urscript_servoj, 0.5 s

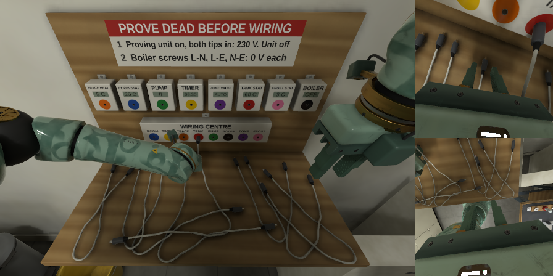R joints 135 55 -99 133 -101 108 -143, 344 -206 366, 15 2 -99, 8 -100 -1, 32. L joints 98 19 -116 102 67 -84 131, 559 78 138, 65 7 -76, 11 -99 0, 32. Torso joints 344. Base. Head 0 39. Camera 148 -1 592, 78 0 -63, 0 -100 0
servoj([2.3522, 0.9684, -1.7261, 2.3196, -1.7710, 1.8869, -2.4968]) # right
rq_move(180) # right
servoj([1.7123, 0.3319, -2.0230, 1.7720, 1.1652, -1.4654, 2.2879]) # left
rq_move(182) # left
set_torso([0.344])
set_base([0.000, 0.000, 0.0000])
set_head([-0.0012, 0.6808])

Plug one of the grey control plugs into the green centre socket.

servoj([2.3549, 0.9667, -1.7296, 2.3155, -1.7683, 1.8980, -2.5045]) # right
servoj([1.7118, 0.3336, -2.0229, 1.7722, 1.1636, -1.4638, 2.2872]) # left
set_head([0.0011, 0.6798])
